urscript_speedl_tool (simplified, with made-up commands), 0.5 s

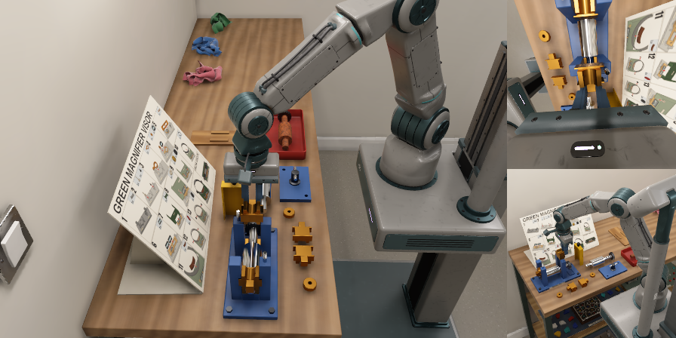R -13 657 667, 0 100 0, -100 0 4, 16. Base. Camera 1684, -1 65 76, 100 2 0

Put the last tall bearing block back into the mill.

speedl(in_tool([-0.001, -0.001, 0.029, 0.00, 0.00, 0.00]), a=5)
rq_move(255)
set_base([0.000, 0.000, 0.000])
